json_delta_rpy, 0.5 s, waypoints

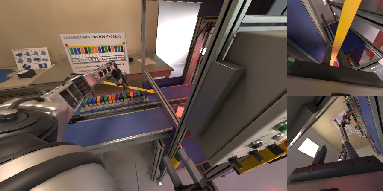R 252 43 1054, 47 84 26, -24 40 -88, 57. L 568 549 951, 43 -13 -89, 86 35 36, 21. Base. Head 36 38. Camera 110 51 1373, 64 46 -61, 59 -81 0

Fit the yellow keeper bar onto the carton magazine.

{"right": {"position": {"x": 0.5, "y": 0.0, "z": 0.2}, "rotation": {"roll": -0.5, "pitch": -0.4, "yaw": 0.1}}, "left": {"position": {"x": -75.7, "y": 19.2, "z": 20.0}, "rotation": {"roll": -7.8, "pitch": 9.9, "yaw": 14.6}, "grip": 0.10}, "base": {"forward": 0.1, "left": 0.0, "turn_left": 0.0}, "head": {"pan": -0.1, "tilt": 0.0}}
